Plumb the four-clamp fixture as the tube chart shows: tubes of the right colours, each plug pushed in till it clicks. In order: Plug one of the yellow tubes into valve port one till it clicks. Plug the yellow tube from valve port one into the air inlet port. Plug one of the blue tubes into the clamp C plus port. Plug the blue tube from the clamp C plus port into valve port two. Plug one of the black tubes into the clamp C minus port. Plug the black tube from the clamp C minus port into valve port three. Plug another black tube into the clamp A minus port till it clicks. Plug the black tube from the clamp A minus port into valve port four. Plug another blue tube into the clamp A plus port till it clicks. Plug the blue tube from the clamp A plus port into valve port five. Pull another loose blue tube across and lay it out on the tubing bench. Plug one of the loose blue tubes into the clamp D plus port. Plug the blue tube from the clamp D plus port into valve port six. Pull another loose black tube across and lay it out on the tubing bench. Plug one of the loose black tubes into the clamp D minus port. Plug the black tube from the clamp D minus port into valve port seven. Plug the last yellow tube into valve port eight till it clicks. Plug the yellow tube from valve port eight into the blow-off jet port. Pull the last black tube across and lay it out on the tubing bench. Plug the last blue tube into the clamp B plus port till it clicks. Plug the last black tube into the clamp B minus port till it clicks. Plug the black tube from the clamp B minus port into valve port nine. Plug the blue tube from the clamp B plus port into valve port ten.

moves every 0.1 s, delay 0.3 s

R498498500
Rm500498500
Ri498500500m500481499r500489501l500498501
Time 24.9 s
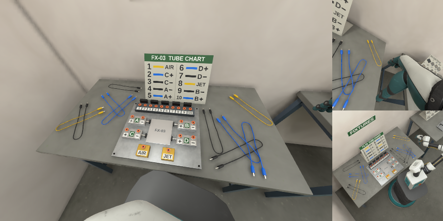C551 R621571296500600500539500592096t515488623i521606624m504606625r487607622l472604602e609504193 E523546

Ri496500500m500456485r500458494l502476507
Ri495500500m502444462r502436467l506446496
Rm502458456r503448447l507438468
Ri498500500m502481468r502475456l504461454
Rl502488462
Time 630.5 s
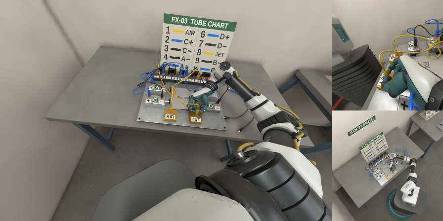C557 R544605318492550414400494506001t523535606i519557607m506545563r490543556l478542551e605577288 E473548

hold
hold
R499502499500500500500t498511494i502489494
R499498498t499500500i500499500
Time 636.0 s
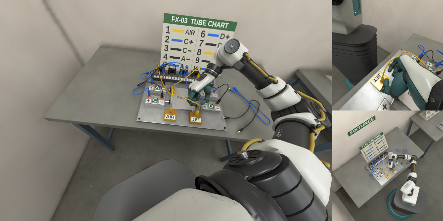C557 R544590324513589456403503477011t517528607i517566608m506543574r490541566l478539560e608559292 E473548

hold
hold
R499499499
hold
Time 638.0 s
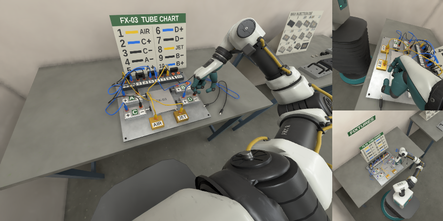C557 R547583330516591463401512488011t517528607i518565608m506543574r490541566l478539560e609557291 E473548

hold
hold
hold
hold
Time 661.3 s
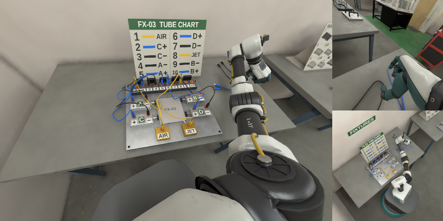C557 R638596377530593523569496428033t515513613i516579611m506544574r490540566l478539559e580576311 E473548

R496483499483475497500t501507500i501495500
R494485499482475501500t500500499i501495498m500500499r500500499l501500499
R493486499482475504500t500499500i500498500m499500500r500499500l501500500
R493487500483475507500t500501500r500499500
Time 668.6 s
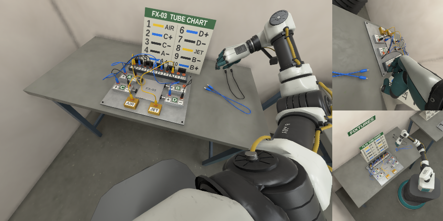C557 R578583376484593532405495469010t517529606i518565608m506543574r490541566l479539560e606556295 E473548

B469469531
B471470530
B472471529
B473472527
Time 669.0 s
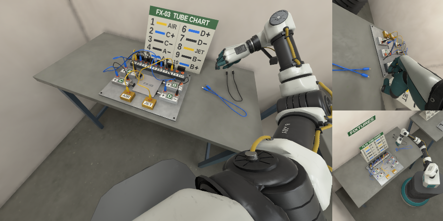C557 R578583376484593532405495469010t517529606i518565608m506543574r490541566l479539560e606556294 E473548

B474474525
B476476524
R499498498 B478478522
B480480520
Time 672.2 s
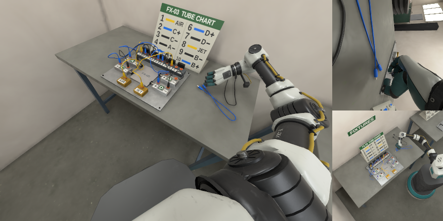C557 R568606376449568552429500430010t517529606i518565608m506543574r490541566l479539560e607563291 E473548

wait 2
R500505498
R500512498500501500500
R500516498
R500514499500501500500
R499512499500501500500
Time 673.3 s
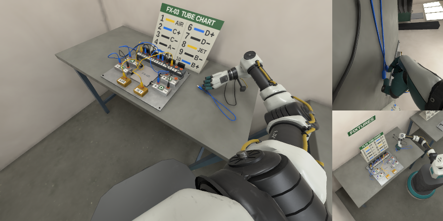C557 R568614376449568553428500431010t517529606i518565608m506543574r490541566l479539560e606568291 E473548

R499506500
Ri500497501
R498502500t500499499i500498499
Rt501502498i501495498m500500498r500500498l500500498
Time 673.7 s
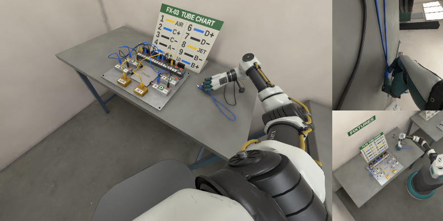C557 R568616376449568552428499431005t517532607i518561607m506543574r490541566l479539560e605570292 E473548

R499500499t501503498i501494498m500500497r500500497
R499498499t501504498m500500497l500500497
R500495499t501505498i501494498m500500497r500500497
R500490499t501506498i501494498m500500497r500500497l501501498
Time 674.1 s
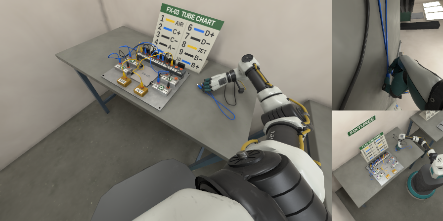C557 R568617376449568552428499431003t517534605i518560607m506543573r490541565l479539559e605570292 E473548

R500486499t501507497i501493497l501501498
R499482498t501508497i502492497m500501498r500501498l500501498
R499482498t501509496i502491496m500501498
R500487498t501510495r500501498l500500499
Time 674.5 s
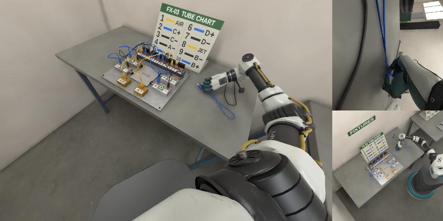C557 R568615376449568552428499431002t518534606i518558607m506543570r490541562l479539557e605569291 E473548

Rt501511495i501490495m500500498l500500499
hold
Rt501512494i501489494l500501499
R499498498t501513493i502488493m500500499r499501499
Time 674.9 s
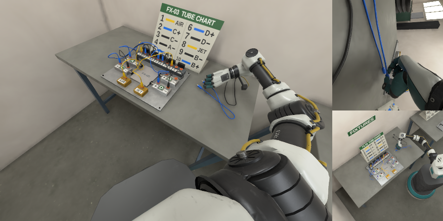C557 R568610376450568553428500431002t518534606i519558608m506544567r490542560l478540554e607565291 E473548

R503501501t502514492i503487492l500500499
R510508507
R511512509t502515491i503486491m500500499r500500499l501500499
R505512504
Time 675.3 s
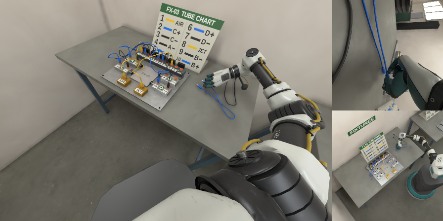C557 R568610376449568553428500431002t517534607i518558608m506544566r490542559l478541553e606566291 E473548

R501508499t502517491i503485491m500501498r500500498l500501499
R499505497
R499501498t501509496i501492496m500500499r500500499
Rt500499500i499500500m500499501r500500501l501499501
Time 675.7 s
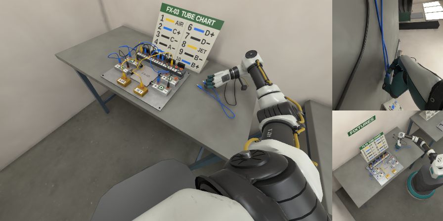C557 R571615379449568552428499431001t518534607i519557608m506544565r490542558l479541552e602572294 E473548

R500499499t500497500i499502500
Rt500495500i500504500
hold
hold
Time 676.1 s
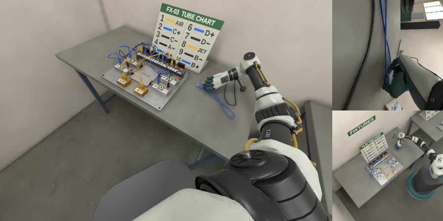C557 R571616379449568553428500431002t517534607i518558608m506544564r490542557l478541552e601573294 E473548

Ri500501500
hold
hold
hold
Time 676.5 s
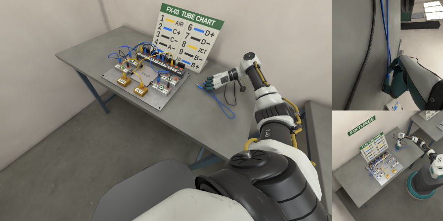C557 R571616379449568553428500431008t517530607i519561608m506544564r490542558l479541553e601573295 E473548

R498499499
R496500502
R495501503t501500500
R496501501
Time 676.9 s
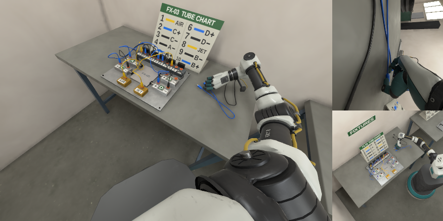C557 R571616379449568553428500431008t517530607i518561608m506544564r490542558l479541553e601573295 E473548

R498501499t501500500
hold
hold
Rt500505500i500496500m500500510r500498508l500498507
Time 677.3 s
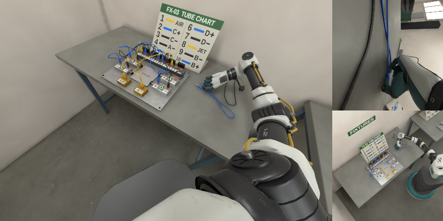C557 R570617380449568553428500431007t517530606i519561607m506544564r490542558l479541553e599574296 E473548

hold
Ri500496500
Rt501501499i500498499
Rt502507496i501493496m500500498r500500498l501501498
Rt502513493i502488493m500500497r500500497
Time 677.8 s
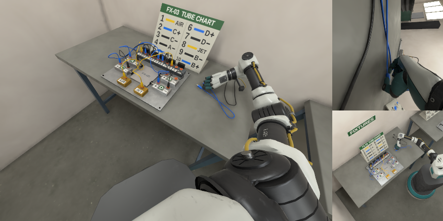C557 R570617380449568553428500431003t517533607i518559607m506544573r490540565l478539559e599574296 E473548

Rt503514492i503487493m500500497l501501497
Rt503515492i503486493m500500497r500500497l501500497
Rm500500497r500500497
Rm500500497l500500498
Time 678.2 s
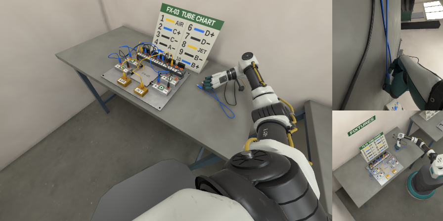C557 R570617380449568553428500431002t517534606i518558606m507544571r490540563l479540557e599574296 E473548

R500499499m500500497r500501497l500500498
R500496499
R500492498m500500497r500501497l500501498
R499488498t502514492i502488493m500500497l500501498
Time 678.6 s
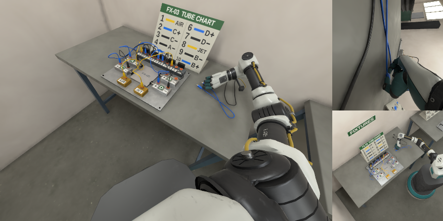C557 R570617380449568553428500431002t517534606i518558607m507544568r490540560l479540555e599574296 E473548

R499484498t501509495i501492496m500500497r500501498
R499481498t501506496i499495497m500501497r500501498l500501498
R500484498t502505497i495495497
R500491498t502506497r499501499l500501499
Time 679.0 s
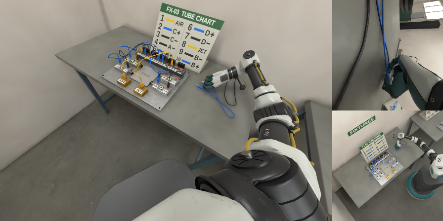C557 R570614380450568553428500431001t517535606i524556607m507544565r490541557l478540552e600573295 E473548

hold
hold
R498486498502498500500
R497471498504496501500
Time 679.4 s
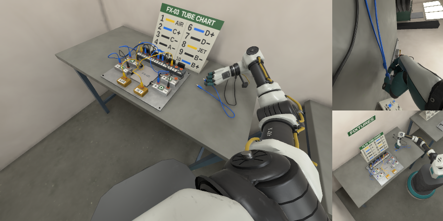C557 R570610380450568553428500431002t518534606i518558607m507545562r490543556l478542551e602571295 E473548

R494454498507494501500
R490445499509493502500
R484439500512493504500
R477440501513493507500t501508496i502492496
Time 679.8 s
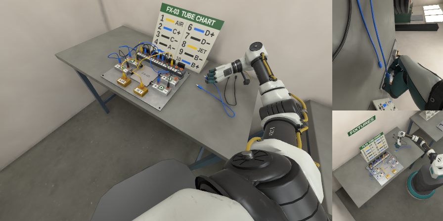C557 R569602380447566553430502429002t518534606i518558607m507545562r489543556l478542551e602568295 E473548

R465450503512493510500t501507496i502493496
R452464506511493514500t501509495i502492495
R442482507508495517500t501507496i501493496r500501500
R438493508504496517500t501509496i501492496
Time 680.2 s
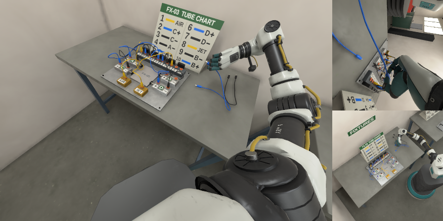C557 R561579381438553557437510423002t518534606i519558607m507545562r489543556l478542551e604561296 E473548

R442497507496499514500t501511495i501490495
R450497506487502510500t501509495i501491496
R462498504478505506500t501507496i500493496
R473498503473507502500i500494497
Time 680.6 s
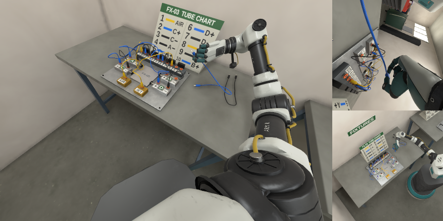C557 R535571385424533556441500419002t518534606i520557607m507545562r490543556l478542551e593572303 E473548

R480498502470508499500
R482499502470509497500
R484500502470509497500
R485500502470510497500
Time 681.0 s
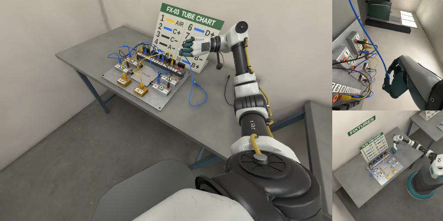C557 R523572387426545549436474428002t518534606i518557608m507545562r490543556l478542551e585576308 E473548

R488500501471510496500
R489501501471510496500
R490502501471510496500
R490503501471511496500
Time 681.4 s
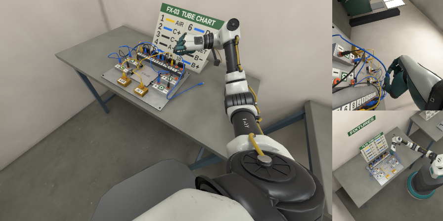C557 R517573388434566534427451453002t518534606i518557608m507545562r490543556l478542551e577578312 E473548

R491503500471511495500
R492504500471512495500
R492504500472512495500
R493505500472513495500
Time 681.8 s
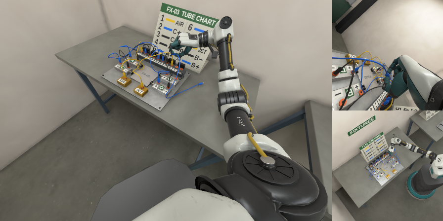C557 R514575388441580513419442487002t518534606i518557608m507545562r490543556l478542551e571579315 E473548

R494505500472513494500
R495507500472513494500
R495507500473513494500
R495508500473514494500
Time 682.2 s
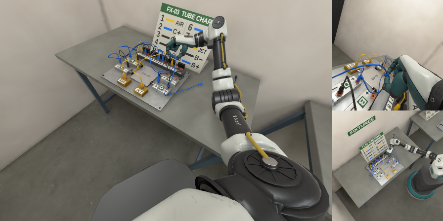C557 R511578388447584488416451524002t518534606i518557608m507545562r490543556l478542551e565579317 E473548

R495509499473515494500
R496513499474515494500
R497522499479511495500
R497530499485508496500
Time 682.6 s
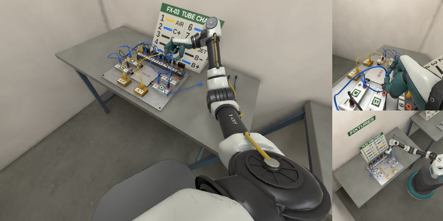C557 R509582388449579466421473555002t518534606i518557608m507545562r490543556l478542551e560579318 E473548

R498531498490505497500
R499525498494504498500
R500515498t501508496i502493496
R500506498499501499500
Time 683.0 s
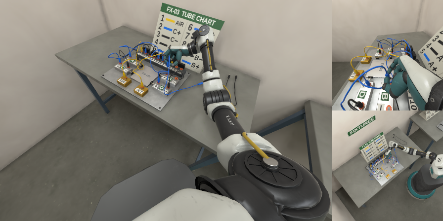C557 R508592387448571452430496571002t518534606i518557608m507545562r490543556l478542551e557582317 E473548

R500500499
hold
hold
R499498498
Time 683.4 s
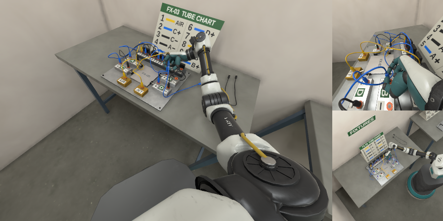C557 R508598387448569451431500573002t518534606i520557607m507545562r490543556l478542551e557584316 E473548

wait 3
R501500500
R502501502
hold
hold
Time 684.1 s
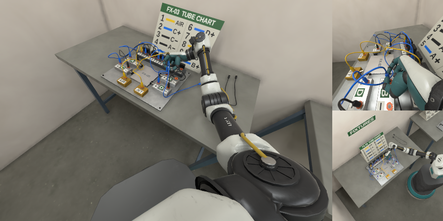C557 R508599387448569451431500573002t518534606i520557607m507545562r490543556l478542551e556584316 E473548

R500499498
hold
hold
hold
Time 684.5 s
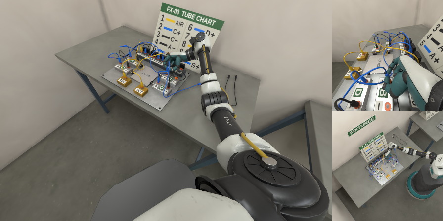C557 R509599388448569451431500573002t518534606i520557607m507545562r490543556l478542551e556584317 E473548

hold
R500498499
hold
R500498499
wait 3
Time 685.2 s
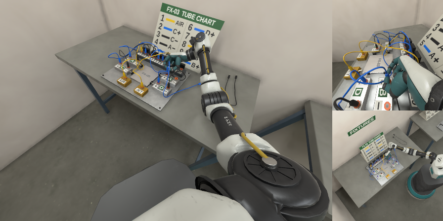C557 R509599388448569451431500573002t518534606i520557607m507545562r490543556l478542551e556584317 E473548

Rt501507497i500493497
R499498497502500501500i500494497
R498499497t500506497
R499501497
R499501498i501495498
R499501499
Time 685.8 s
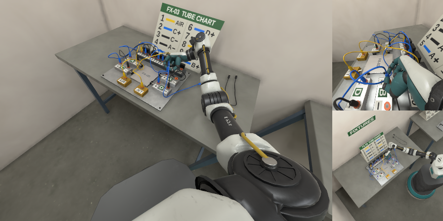C557 R509600388447570452431498573002t518534607i519557608m507545562r490543556l478542551e557584316 E473548

hold
R500499498
R501500498
hold
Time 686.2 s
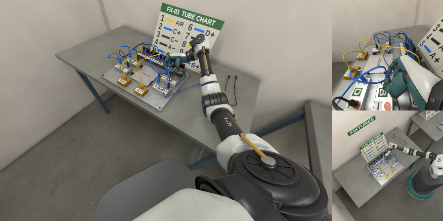C557 R509600388447570452431498573002t517534606i519557608m507545562r490543556l478542551e557585316 E473548

R500500499
R499501498i500494497
R499502498t501507497i501493497
R499503498t501509496i501492496
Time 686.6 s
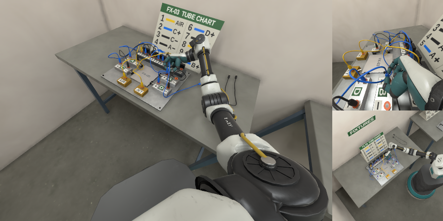C557 R509601388447570452431498573002t517534606i519557608m507545562r490543556l478542551e557585316 E473548

Ri502491495
Rt500511495i501490495
Rt501511495
hold
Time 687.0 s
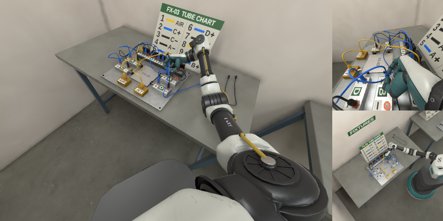C557 R509601388447570452431498573002t518534606i519557608m507545562r490543556l478542551e556585316 E473548

hold
hold
R500502498t501517491i503485491m500500501r500500501l501500501
R500503498t502523486i505480486
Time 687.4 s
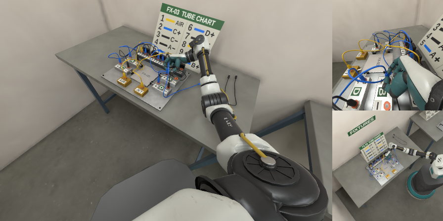C557 R509602388447570452431498573002t518534607i518557608m507545562r490543556l478542551e556585316 E473548

R500506498t502523485i505479485
R500507498t502524485r500500499
R500509498l500500499
R500510498
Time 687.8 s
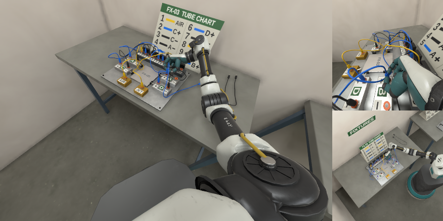C557 R509602388447570452431498573002t518534607i519557608m507545563r490543557l478542551e556585316 E473548

R500511499
R499510498
hold
R499506498
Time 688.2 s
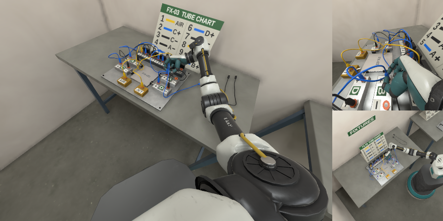C557 R509604389447570452431498573002t520534607i518557608m507545563r490543556l478542551e556585317 E473548

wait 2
R499501498t500521486i504481487r500500501l500500501
R500497498500500500500t499512494i502491494m500499504r500499502l500500503
R500496498t498500499i500504499m500498508r500498505l501498507
R499495498t497494501i499508500m500500507r500498508l501498504
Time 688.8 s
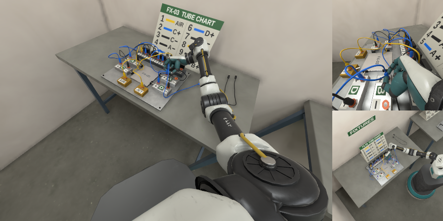C557 R509604389447570452431498573002t520534607i519557608m507545563r490543556l478542551e556585317 E473548

Rt497493501i499509500m500500506l500499503
R500494499t498493502m499500505r500499505l500500502
R504490502t499498499i499502500r500500502
R508483506501500499500t500501498r500500502
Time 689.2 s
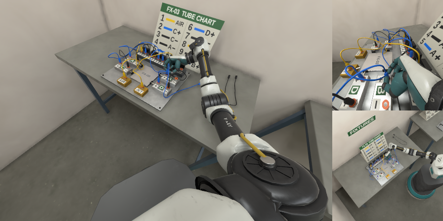C557 R509604388447570452431498573003t519533607i519560607m507543570r490541561l478540556e557585316 E473548

R512473509502499498500r500500501l501500501
R514465510504498496500
R515461509507497493500
R513463507509496490500l500499501
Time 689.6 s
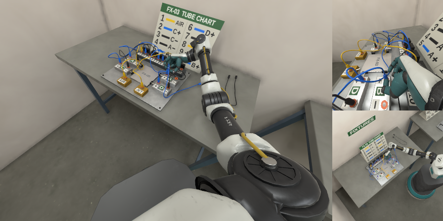C557 R511601390447570452431498573012t517528607i517566607m506543574r490540566l478540558e556583317 E473548

R511471505509495491500
R509479503508496493500
R505489501505498496500
R502494499502499498500
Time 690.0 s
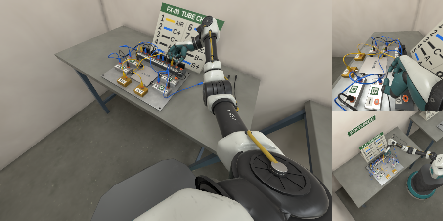C557 R517587394455578457428498570011t517529606i517566607m506543575r490540566l479540559e554572322 E473548

hold
hold
hold
hold
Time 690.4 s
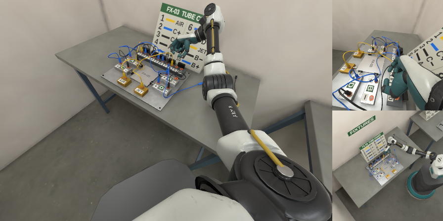C557 R520582396463584461426498567011t517529606i517566607m506543575r490540566l478539559e553567324 E473548

hold
R499499498
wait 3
B500500499
B499500489
B497500473
B495500456
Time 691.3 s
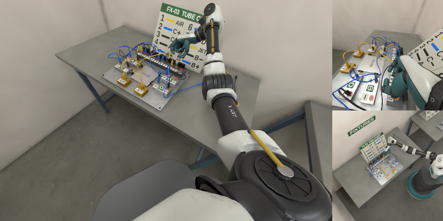C557 R520582396463584461425498567011t517529606i517566607m506543575r490540566l478539559e553567324 E473548

B494500445
B494501444
B495501449
B496500462
